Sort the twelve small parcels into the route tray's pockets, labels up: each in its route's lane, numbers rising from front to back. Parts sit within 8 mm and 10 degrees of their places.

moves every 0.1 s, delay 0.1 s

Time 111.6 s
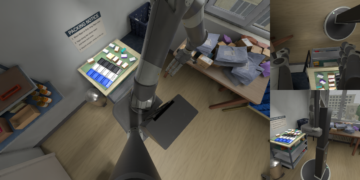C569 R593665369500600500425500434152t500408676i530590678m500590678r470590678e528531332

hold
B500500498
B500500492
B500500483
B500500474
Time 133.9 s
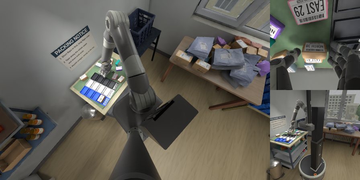C569 R418729396473594520441500420089t500443676i530555678m500555678r470555678e481576367

hold
hold
Rt500505500i500494501m500492500r500491500
Rm500490500r500490500
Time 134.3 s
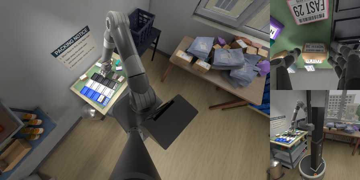C569 R418729396472594520440499420089t500443676i530555678m500555678r470555678e481577367

Rt500505500m500495500r500495500
R501502501t500505500i500495500m500495500r500496500
R501502501t500499500i500495500m500500499r500499500
Rt500500499i500499500
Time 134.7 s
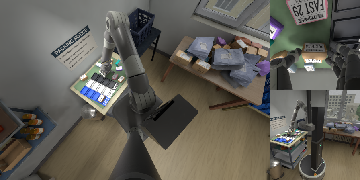C569 R418729396472594519440499420078t500447676i530554678m500548678r470548678e480576367

Rt500503500i500499500m500498500r500498500
Rt500508500i500498500m500497500r500497500
Rt500509500i500496500m500495500r500496500
hold
Rt500508500i500494501m500494500r500494500
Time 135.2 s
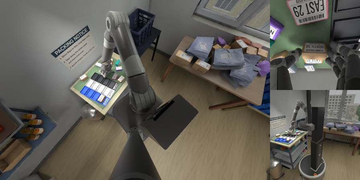C569 R418729396472594519440499420077t500448676i530553677m500548678r470548678e481577367

hold
hold
R502502501500500497500t500508499i500496500e496500499
R502501502499500496500e490497495
R499499502499500496500e487497493
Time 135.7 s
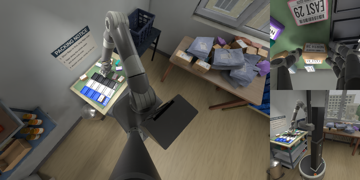C569 R418729396474595519440499420076t500449676i530549678m500548678r470548678e480577366

R498498503499500496500e493499496
R498498503499500496500e503503503
R499499501498500496500e509506507
R500498501496500495500
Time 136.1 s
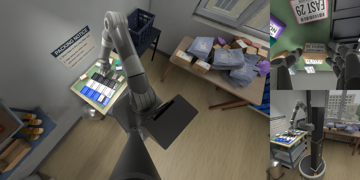C569 R418728397479596516440501420076t500449676i530548678m500548678r470548678e479576366

R501496501493500491500
R503495501491500487500
R505496499489500486500
R506497497489500486500
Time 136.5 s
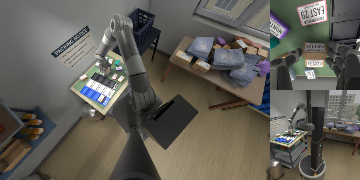C569 R419727397494600505440501420076t500449676i530548678m500548678r470548678e484582370

R507497498490500486500
R508498498490500486500
R508499499490500486500
R506501500490500486500
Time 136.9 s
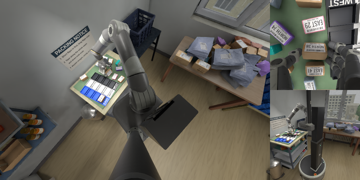C569 R423726395515598489440500420076t500449676i530548678m500549678r470548678e479590371

R504502500490500486500
R502503501490500486500
R498504502491500487500
R496505503493500490500
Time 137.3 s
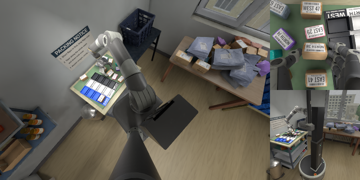C569 R425727395534591475440500420076t500449676i530548678m500549678r470548678e468602368

R494505504497500494500
R493505506
R492506507501500500500
R492507506
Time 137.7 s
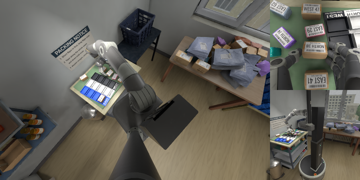C569 R422728397540587470441500420076t500449676i530548678m500549678r470547678e459616364

R493507505501500501500
R494507505t500508499i500498500m500490499r500497499
R495506504
R496505503
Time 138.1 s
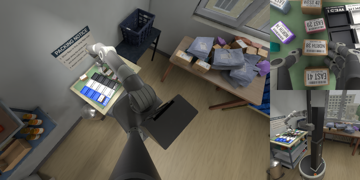C569 R419731400539587470440500420076t500450676i530547678m500549678r470541677e455624361

R498503502
hold
hold
Rt500506500i500499500m500491499
R500501500501500500500t500503500m500496500
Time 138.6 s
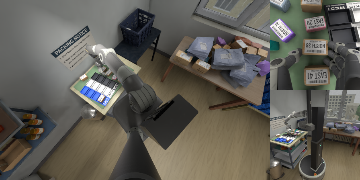C569 R418732400539587471441500420076t500450676i530546678m500549678r470541677e455626360

Rt500499500i500501500m500501500r500501500
Rt500498500i500503500m500502500r500502500
R500500500t500497500i500504500m500503500r500504500
Rt500496500i500505500m500504500r500505500
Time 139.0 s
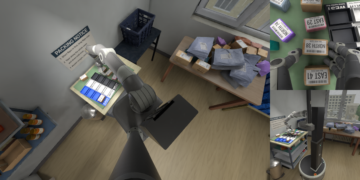C569 R418732400539587471441500420080t500448676i530548678m500551678r470542677e455626360

Rt500494500i500507500m500506500r500512500
Rt500496500m500503500r500511501
Rm500501500
Rm500499500
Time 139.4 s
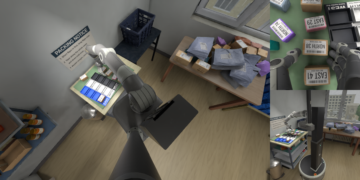C569 R418732400539587471441500420089t500444676i530554678m500556678r470553678e455625360

hold
hold
R502500500503500504500
R504500499506500507500
R505499497507500509500
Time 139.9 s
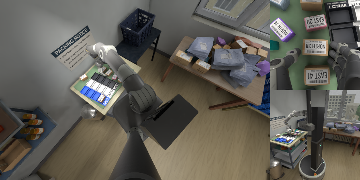C569 R419732400536590474441501420089t500443676i530555678m500555678r470554678e457622362

R505500495507499512500
R505500495509499514500e536460517
R506499496510500514500
R506499495510500515500
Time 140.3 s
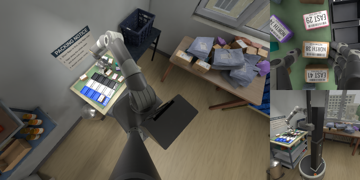C569 R421732398518598488441501419089t500443676i530555678m500555678r470554678e473599370

R505500494509500514500
R506501494508500512500
R504501497505500508500
hold
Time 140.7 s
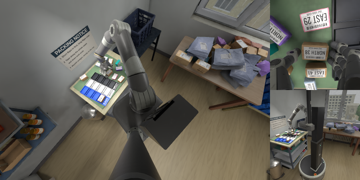C569 R423733397501600500441500419089t500443676i530555678m500555678r470554678e481590372

R499500500
hold
Rt500504500i500496500m500497500r500497500
Rt500505500i500495500m500495500r500495500
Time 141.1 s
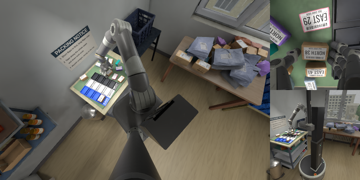C569 R423733397500600500441500419088t500444676i530554678m500555678r470554678e482589372

Rt500505500i500495500m500495500
Rt500505500i500495500m500495500r500495500
Rt500505500i500495500m500495500r500495500
Rt500500501i500495500m500499500r500495500
Rt500501500i500499500r500500499
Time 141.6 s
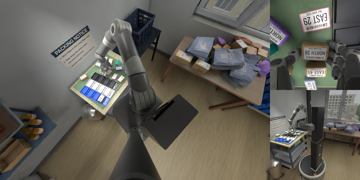C569 R423733397500600500441500419079t500447676i530548678m500549678r470548678e483589372

Rt500505500i500499500m500498500r500499500
Rt500509499i500498500m500497500r500498500
Rt500508499
R500499499i500496500m500496500r500496500
R499489496500499500500
R497478491
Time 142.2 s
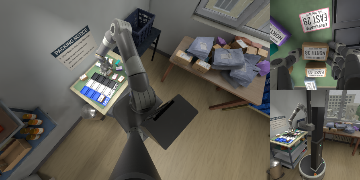C569 R423732396500600500441500419077t500449676i530549678m500549678r470548678e483589372

R492475477500498500500
R487478462500496500500
R483484453500495500500e486479486
R483491450500495500500e483484486
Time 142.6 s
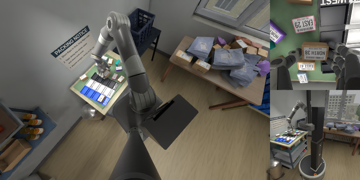C569 R418722384499600500445500417077t500449676i530548678m500549678r470548678e481578368

R483496449500495500500e478488485
R483499448500496500500e475491484
R482500449499495500500
R483500451499495499500
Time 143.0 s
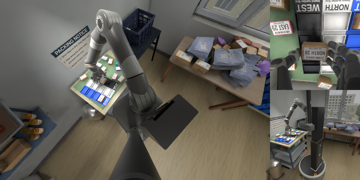C569 R410721358499600500452500412077t500449676i530548678m500549678r470548678e469572359

R487499461499496500500
R490499471
R495500484500499500500
R499500495
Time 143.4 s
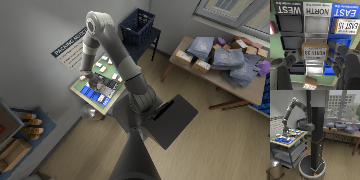C569 R405721345500600500455500411077t500449676i530548678m500549678r470548678e463571354

hold
hold
R500506501499500500500
R500513501
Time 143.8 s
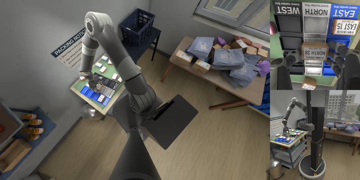C569 R405721345500600500456500410077t500449676i530548678m500549678r470548678e462570353

R501517502
R501517501
R501515500
R500511500500501500500
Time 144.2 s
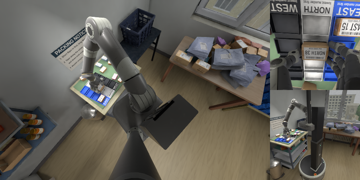C569 R406728345500600499456499410077t500449676i530548678m500549678r470548678e459576355

R500508500
R500505500
R500503500
hold
